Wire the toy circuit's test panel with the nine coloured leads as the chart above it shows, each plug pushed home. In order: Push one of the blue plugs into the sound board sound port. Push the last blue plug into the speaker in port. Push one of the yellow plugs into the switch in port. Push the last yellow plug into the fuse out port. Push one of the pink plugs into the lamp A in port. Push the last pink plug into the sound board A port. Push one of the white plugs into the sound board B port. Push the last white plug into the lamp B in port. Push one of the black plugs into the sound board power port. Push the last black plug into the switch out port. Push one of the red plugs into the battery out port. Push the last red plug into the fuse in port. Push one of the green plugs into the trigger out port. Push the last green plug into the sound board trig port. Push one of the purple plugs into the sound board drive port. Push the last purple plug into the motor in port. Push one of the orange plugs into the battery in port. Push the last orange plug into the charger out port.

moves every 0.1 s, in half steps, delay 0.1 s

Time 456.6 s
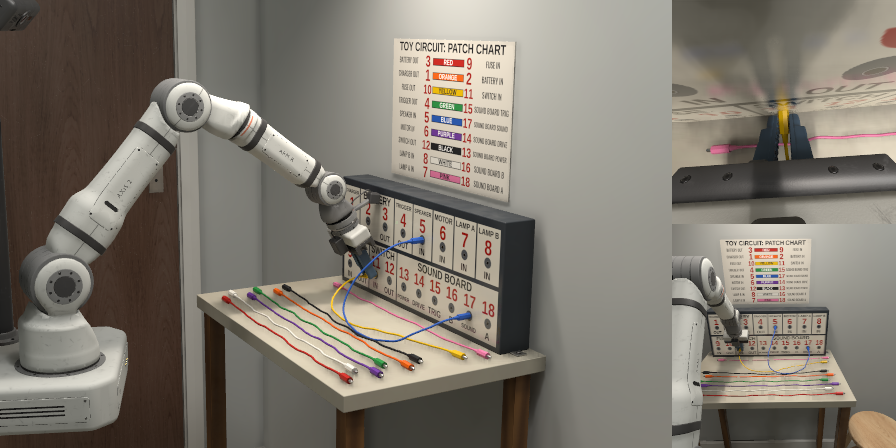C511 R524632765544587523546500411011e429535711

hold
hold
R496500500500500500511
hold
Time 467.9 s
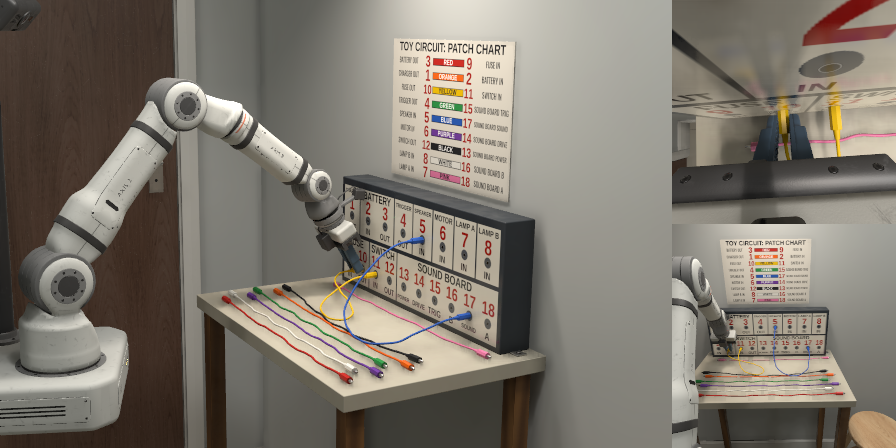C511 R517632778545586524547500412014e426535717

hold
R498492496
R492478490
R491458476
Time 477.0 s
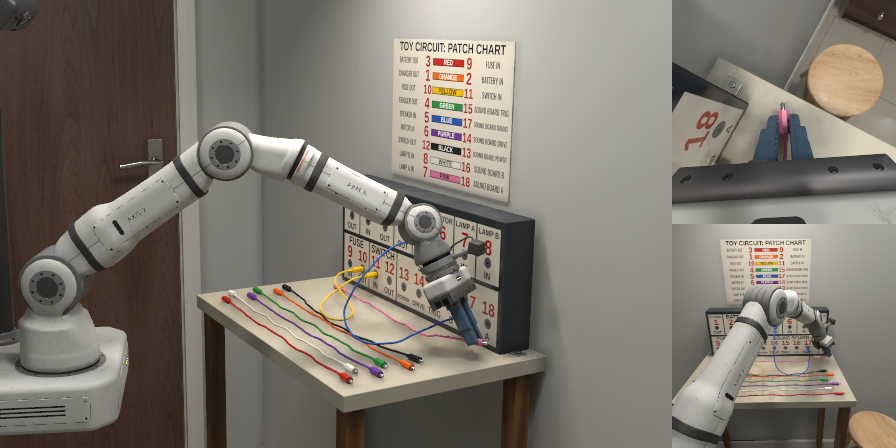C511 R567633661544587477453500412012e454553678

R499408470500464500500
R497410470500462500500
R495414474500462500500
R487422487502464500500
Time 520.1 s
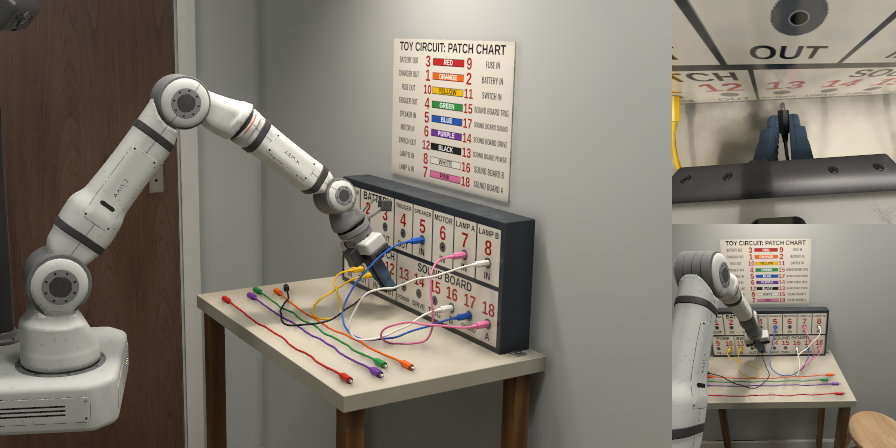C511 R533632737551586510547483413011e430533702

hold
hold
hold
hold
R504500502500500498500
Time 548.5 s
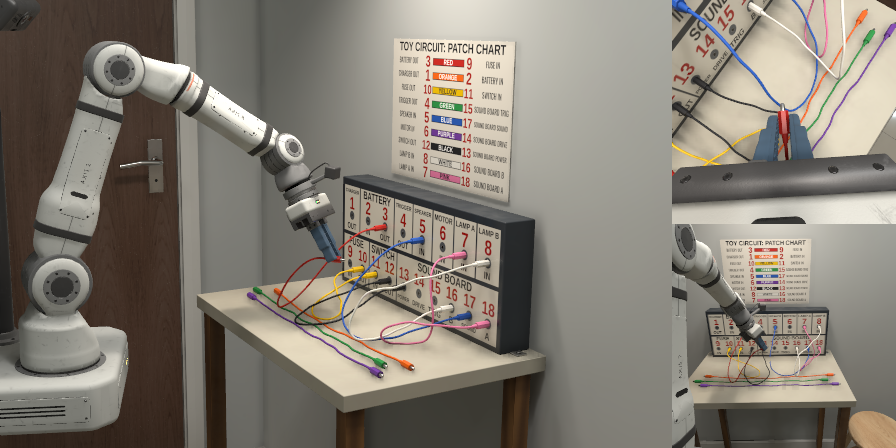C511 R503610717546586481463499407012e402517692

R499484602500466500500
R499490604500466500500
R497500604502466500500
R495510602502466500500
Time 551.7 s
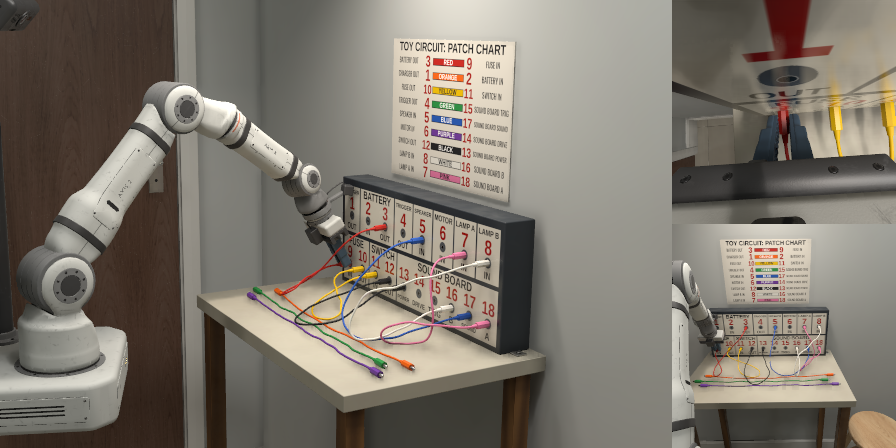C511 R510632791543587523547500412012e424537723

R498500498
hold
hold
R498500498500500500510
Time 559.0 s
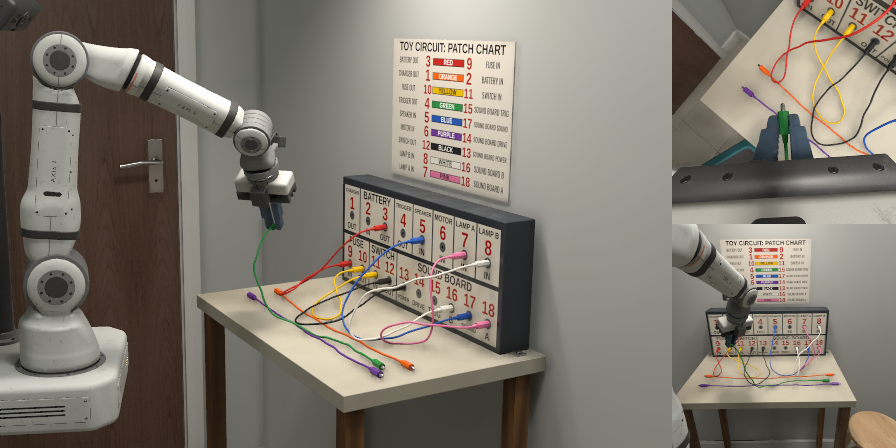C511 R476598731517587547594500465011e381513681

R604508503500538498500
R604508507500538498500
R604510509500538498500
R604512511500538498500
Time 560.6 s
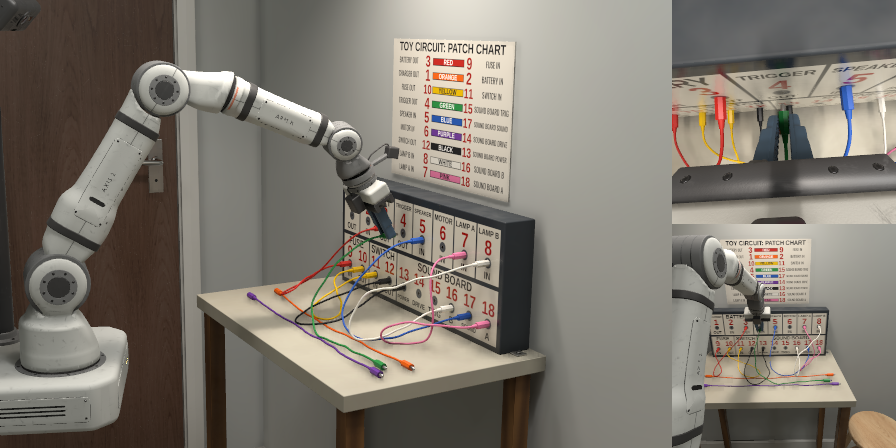C511 R532604738544587524547500412011e422526696

R506498504
R512498507498502498500
R516500509
R514498509
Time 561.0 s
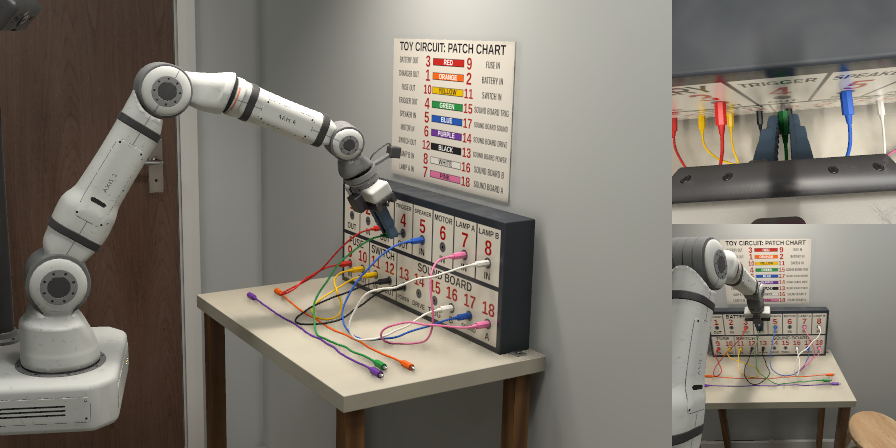C511 R533603739545586523547499412011e423527696

R514500507
R516500509
R518500509
R518500511
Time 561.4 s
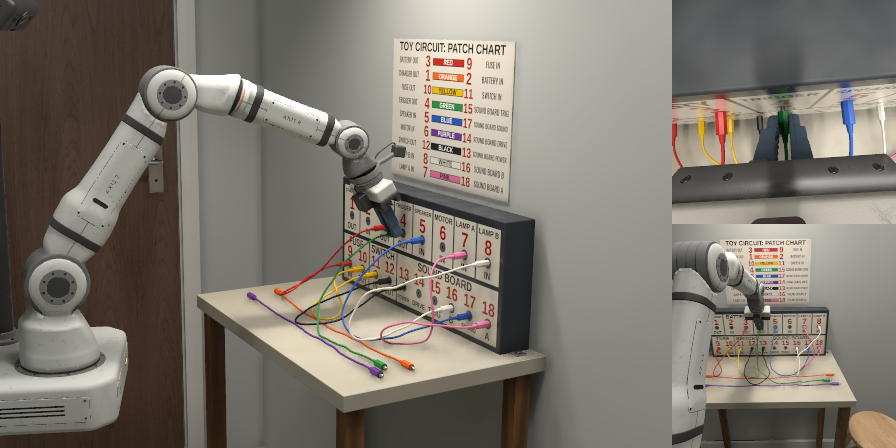C511 R536603740544587522547499412011e425529698

R518500509
hold
hold
hold
R504500502
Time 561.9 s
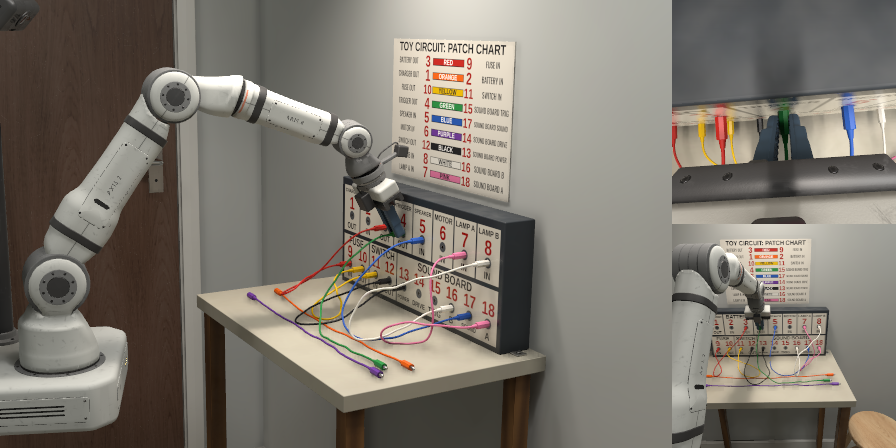C511 R537603741544587522547499412011e427529698

R498500500
R496500498502500498500
hold
hold
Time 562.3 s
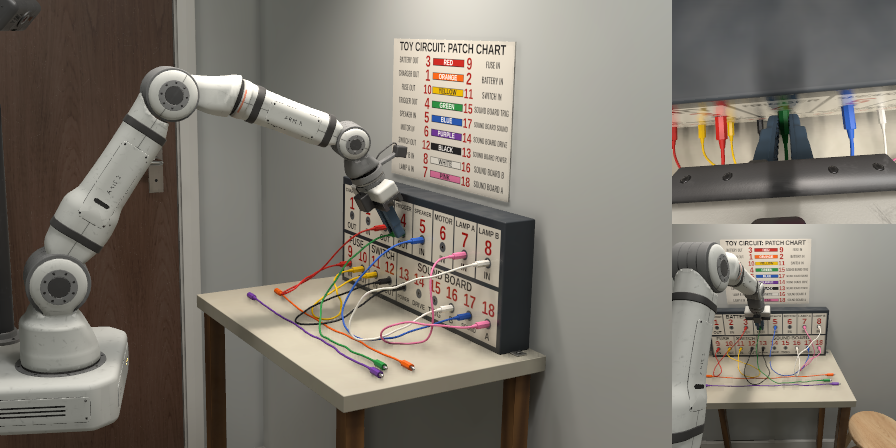C511 R537603741545586523547500412011e426529698

R498500498500500502511
hold
hold
hold
R498496500
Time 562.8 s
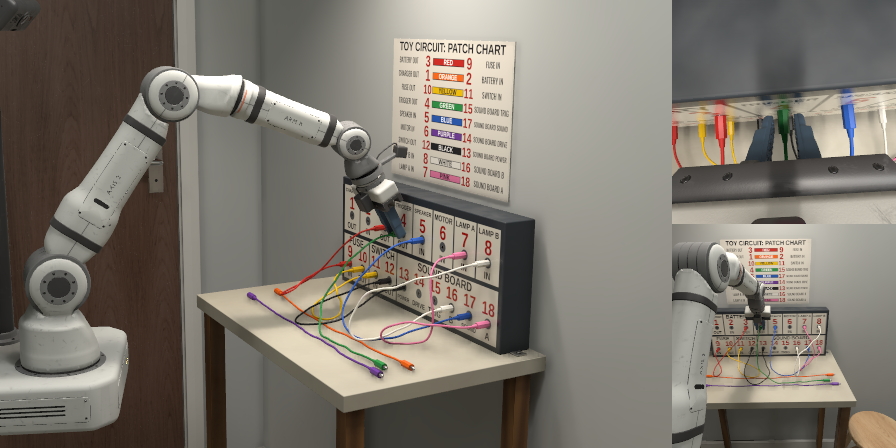C511 R536603741544586524547500412022e426529698

R490484494500506500500
R483470485500512498500
R476462465500522498500
R471466445500528500504
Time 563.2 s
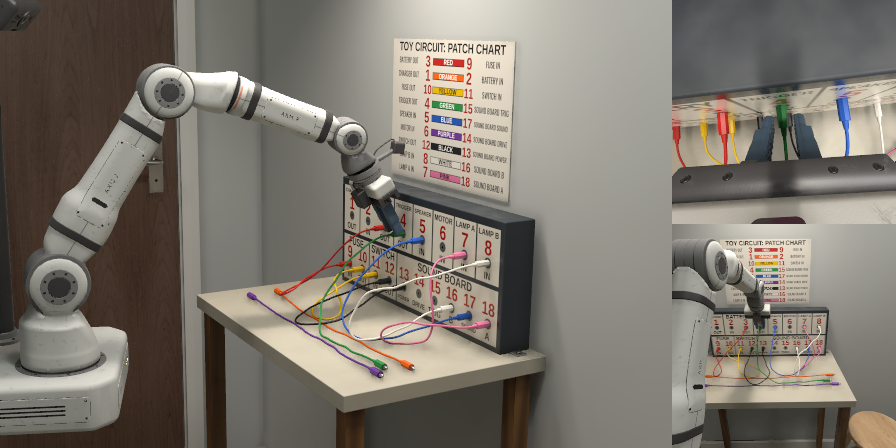C511 R535600739546586522543500410022e423527697

R471478425498532502500
R476494411498536502500
R482508405500538500500
R485516401500536500500
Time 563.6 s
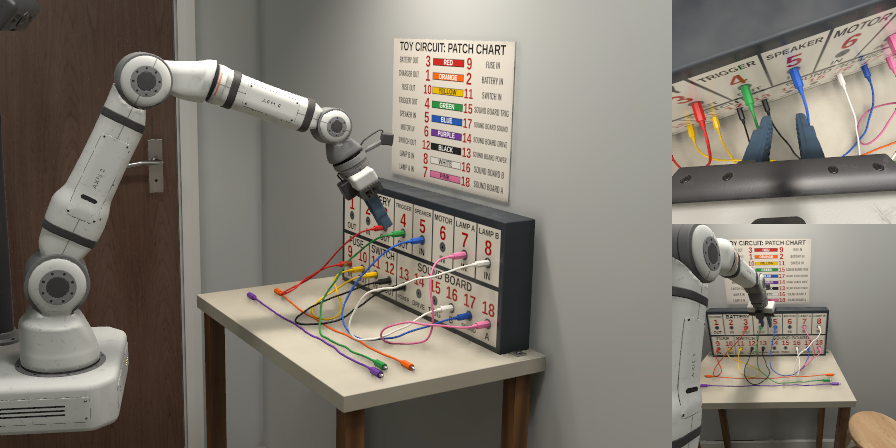C511 R529596724549587510520500402026e414522692

R487522401498536500500
R490526403498536500500
R490530405500536500500
R492532406500538500500
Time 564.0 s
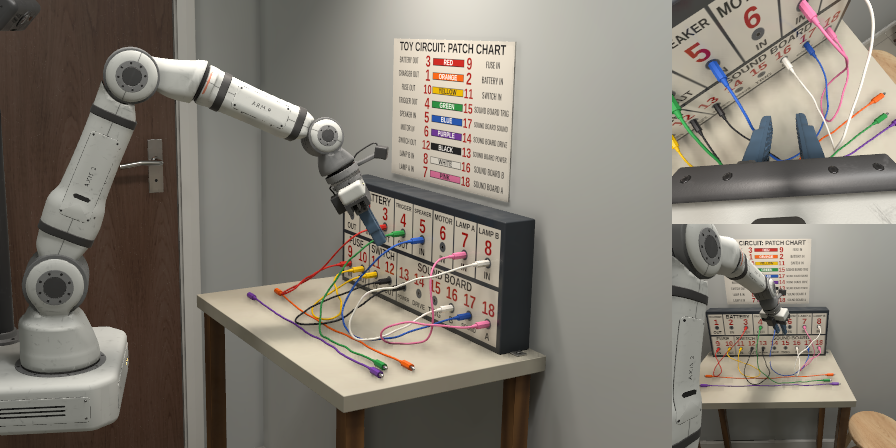C511 R526600703550586496493500400026e410520687

R492534406498538500500
R494538408498538502500
R494540408500536502500
R494546410500536500500
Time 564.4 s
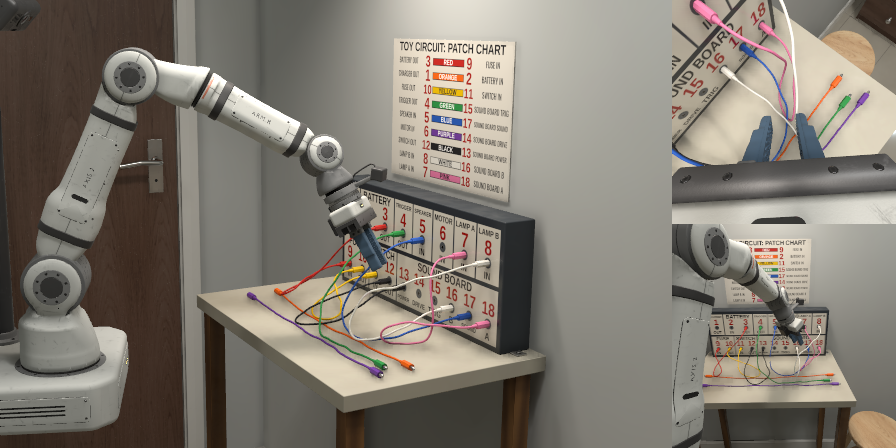C511 R524608682547587482465500406026e412520684

R492550414498536500500
R494554420498536500500
R495560436500534500500
R496562452500530500500
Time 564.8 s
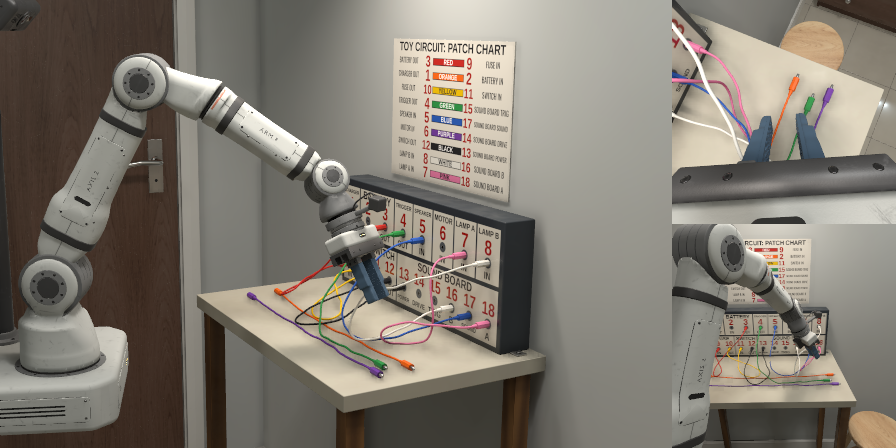C511 R523619663540587470441500419026e418523680

R495550472498522500500
R497536488498514500500
R498518498
R500506500500502500500
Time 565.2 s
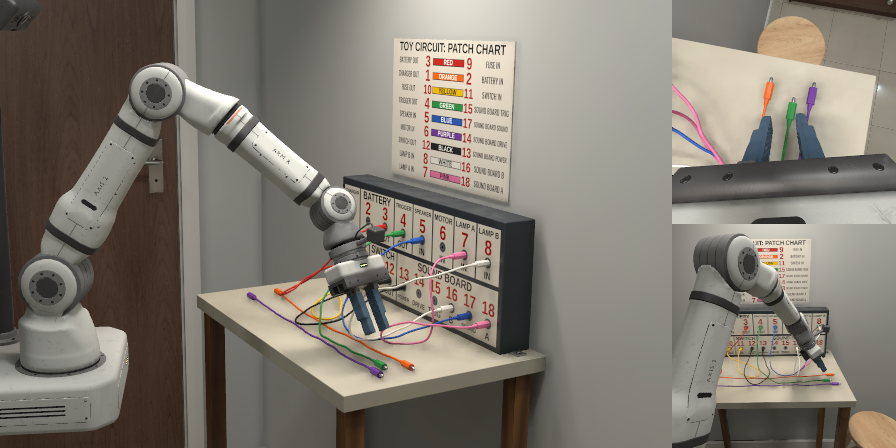C511 R522630656535587464428500431026e426527679

hold
R500498500
hold
hold
R502504496500506500495
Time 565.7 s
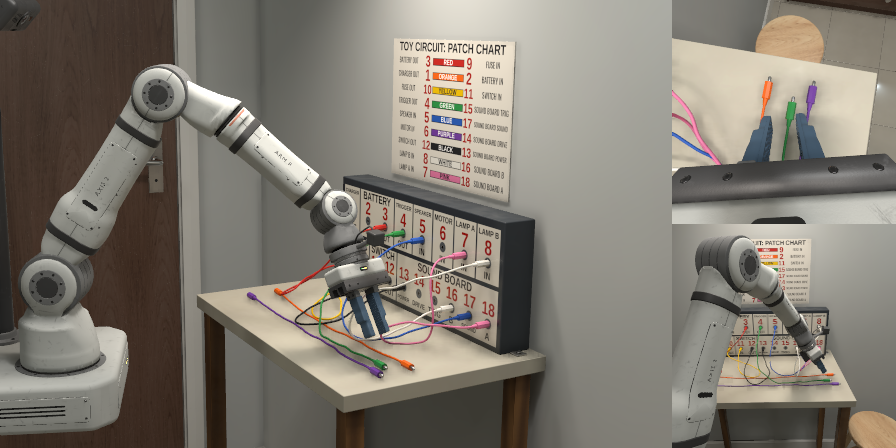C511 R522631656534587463427500431026e426527679

R502510490500514500500
R503520486500522500500
R503528482500526500500
R505536482500526500500
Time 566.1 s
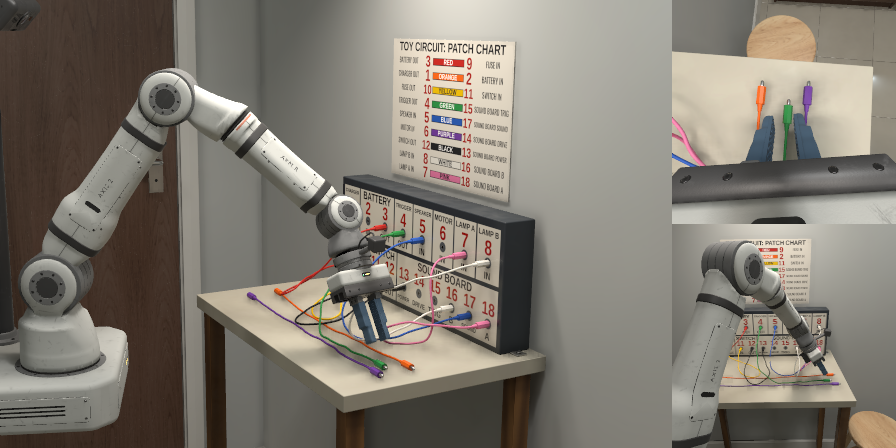C511 R523634654529587460420500441021e429529679

R503542486500522500500
R502538492500512498500
R500530496500506498500
R500516498500502500500
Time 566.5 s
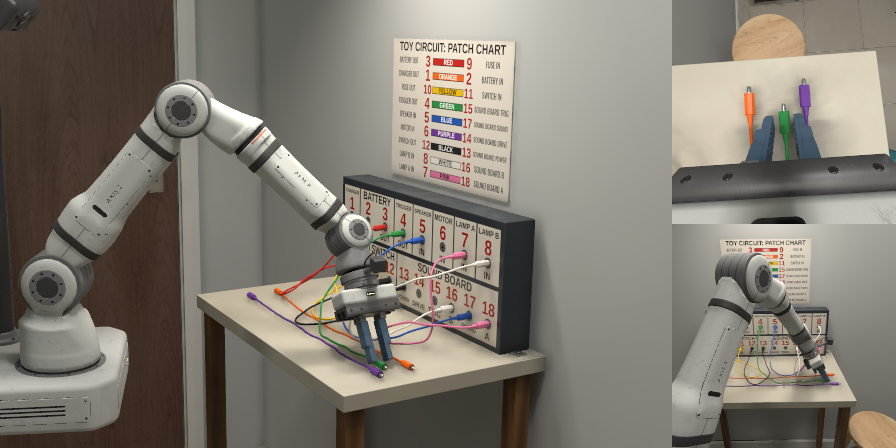C511 R524642651524587456412500452021e436534678

hold
R500502500
R500502500500500500479
hold
hold
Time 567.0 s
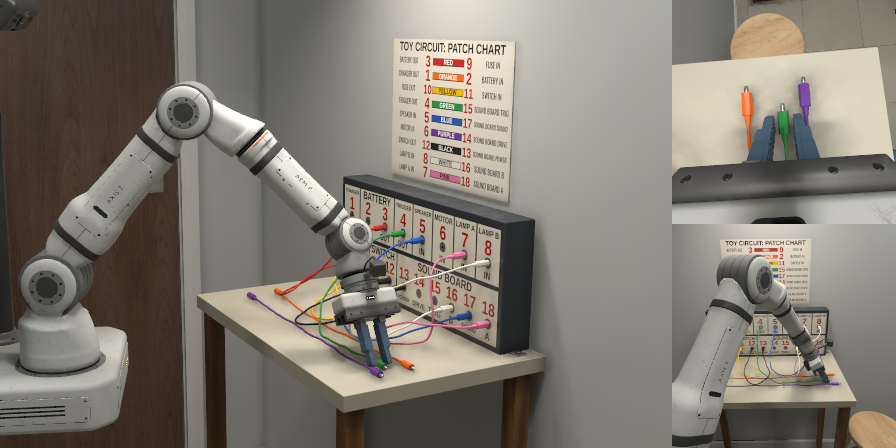C511 R524643651524587456412501452015e437535678

hold
hold
hold
R500484500500494500500
R502464504500486500500
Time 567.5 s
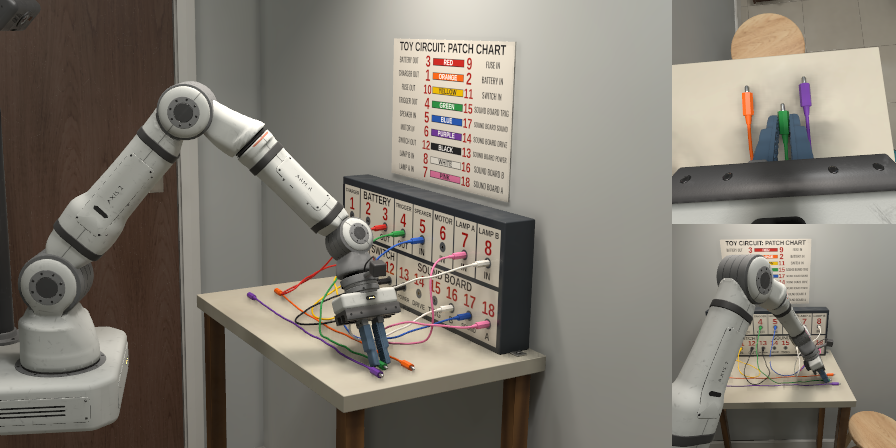C511 R524643651524587456412501452012e437535678

R503440512502478498500
R509426520502472498500
R515418531502466496500
R520418541502464496500
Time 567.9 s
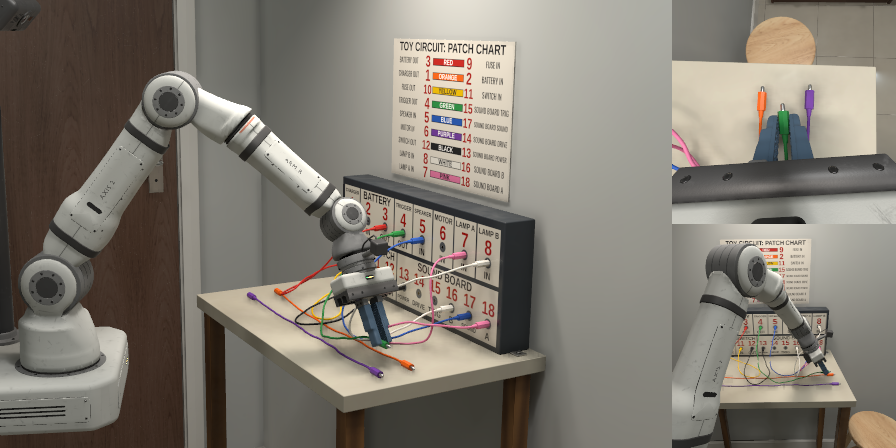C511 R525632653531587461420502440012e429529678

R524424547504464498500
R526432549504464498500
R524444549504464498500
R522454549504464498500
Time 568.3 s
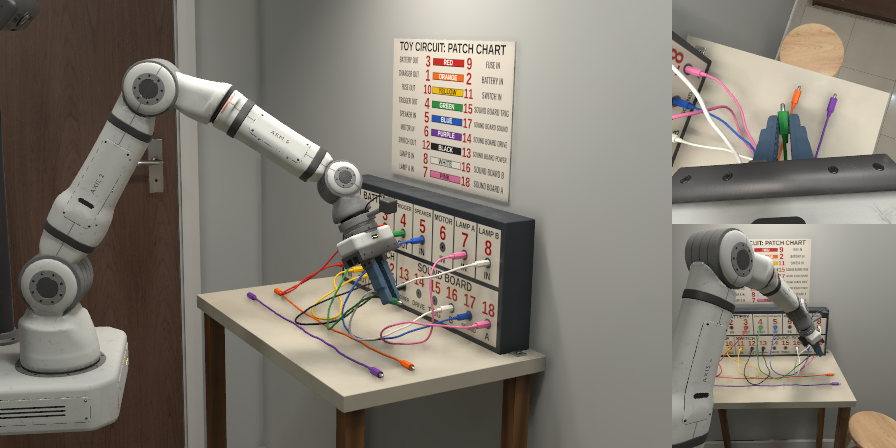C511 R530615663542587473440505420012e421524679

R522462549504464496500
R522470549504462496500
R520482549504462498500
R518494549504464500500
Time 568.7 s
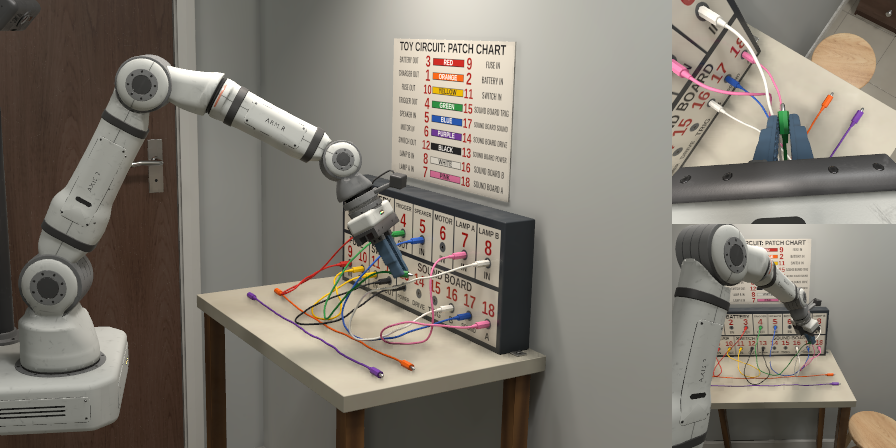C511 R534607674549586488464508407011e419523680

R512508551504464500500
R508518550506464498500
R506530550506464498500
R504542552504462500500
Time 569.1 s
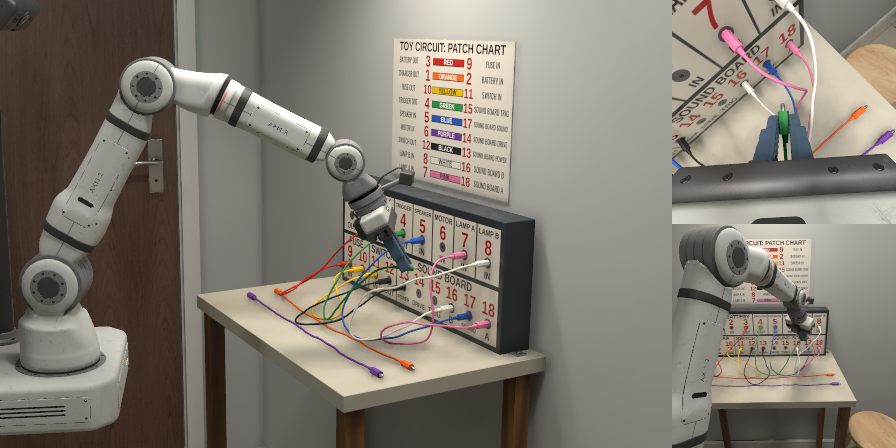C511 R537608685551586505490511401011e421524681

R501554554504462500500
R501558554504464500500
R505560554506464502500
R511558557506464502500
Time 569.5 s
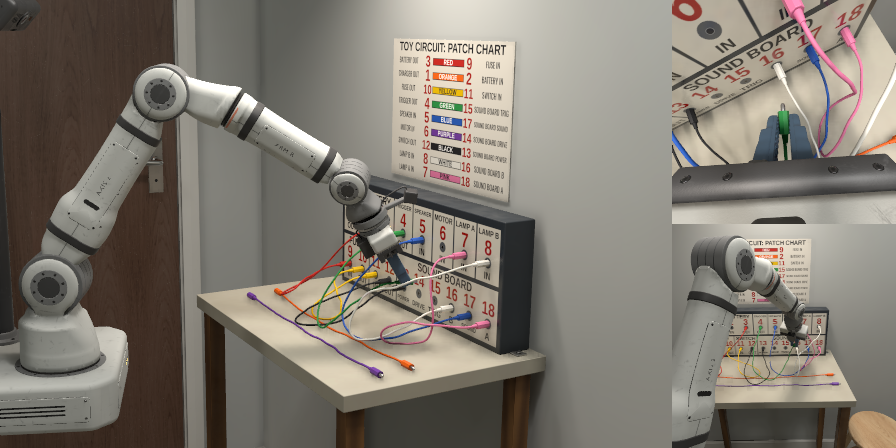C511 R538619697547586521518514403011e427528681

R524552553504466500500
R532542550502470500500
R530528535502480500500
R525516521502488500500
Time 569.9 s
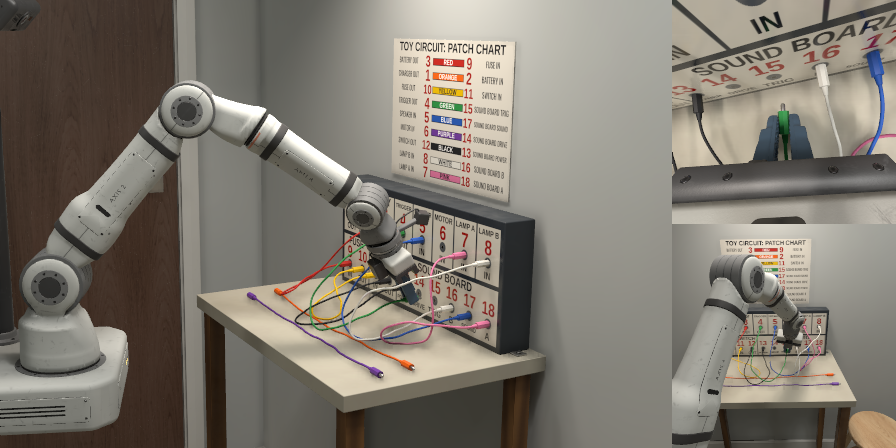C511 R543630708539586534541517410011e438536683

R514504511
R506500504
hold
hold
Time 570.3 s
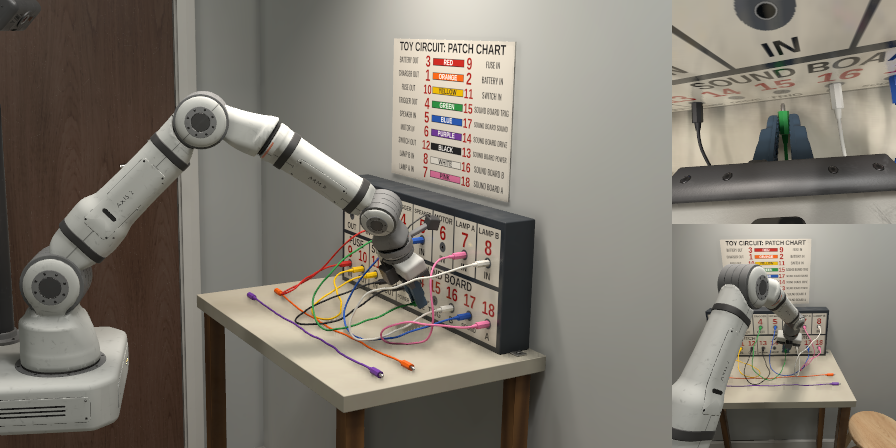C511 R546632711537585537546517413011e442539684

R508498502
R514498505
R516500507
R514500509
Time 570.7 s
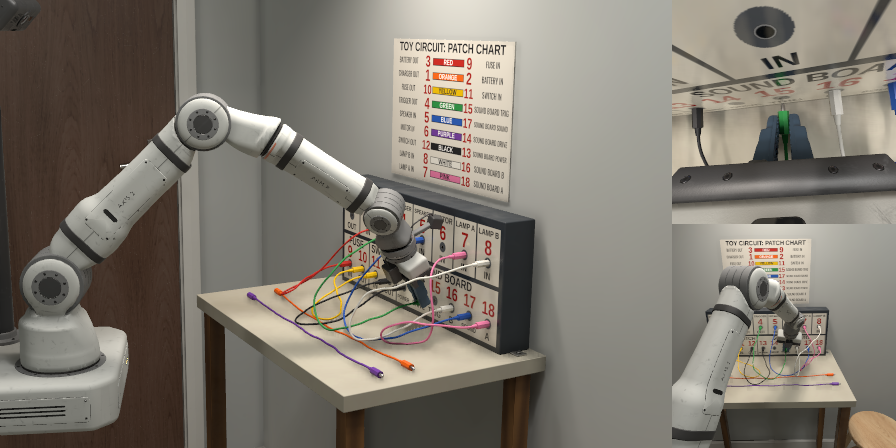C511 R548632712537585537546517413011e443540685

R514500509500500498500
R516498507
R518500509
R520500509
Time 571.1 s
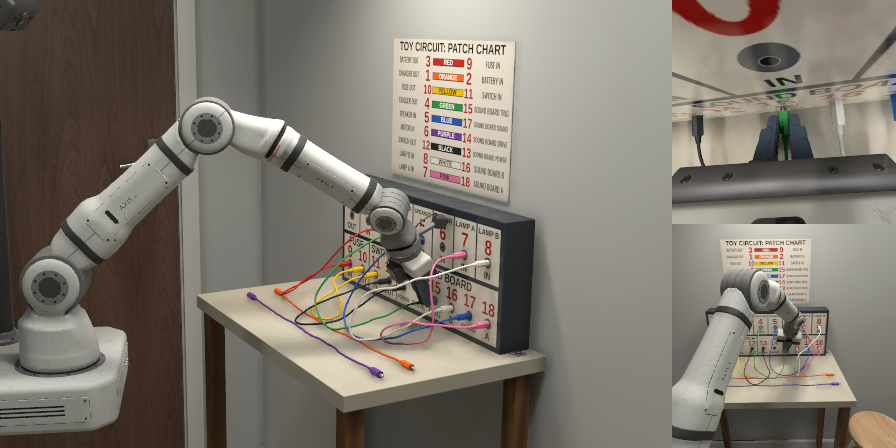C511 R550632713537586536546517413011e445542685

hold
hold
R504498500
R498498498
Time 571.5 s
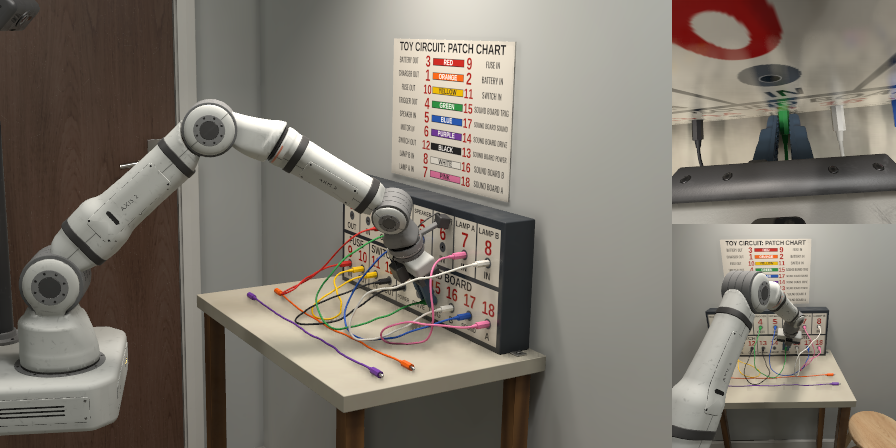C511 R551632714537586536546517413011e446543686

R496498498
hold
hold
R496498498500500500510
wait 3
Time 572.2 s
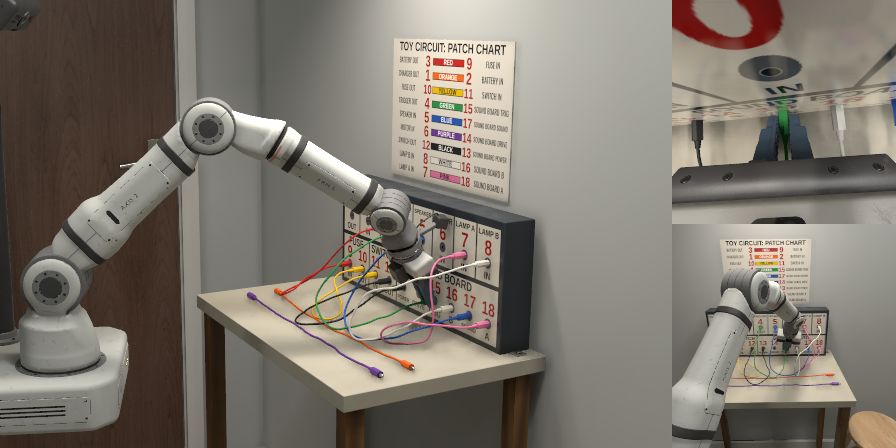C511 R551632714538585537546517413011e445542685

hold
R498498498
hold
hold
R496490496500496500500
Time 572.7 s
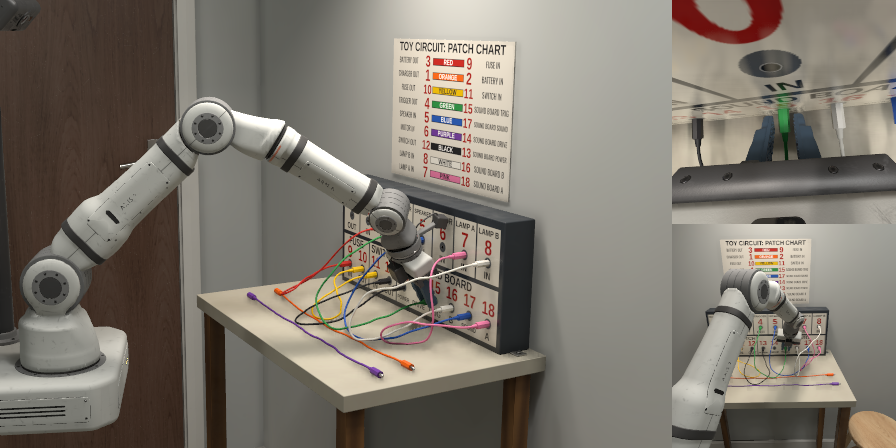C511 R551632714538585537546517413021e445542685

R488474491500488500500
R477452487498480500500
R463432488498474500500
R450418492498470498500
